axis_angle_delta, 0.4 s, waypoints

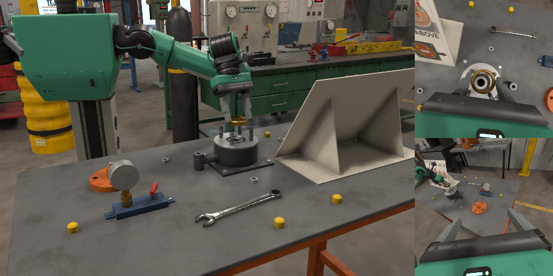R 444 -81 336, 47 71 -53, 82 -58 -4, 110. L 467 544 144, 41 14 -90, 34 -94 1, 56. Base. Camera 1394 375 426, -94 8 -35, 9 100 -2

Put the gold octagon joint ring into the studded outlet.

right position: 0.0 0.0 0.0; rotation: 0.45 -0.75 -0.48 0.1
left position: -0.6 0.5 -1.0; rotation: 0.46 0.67 0.58 0.2; gripper: 5.1
base: 0.0 0.0 0.0
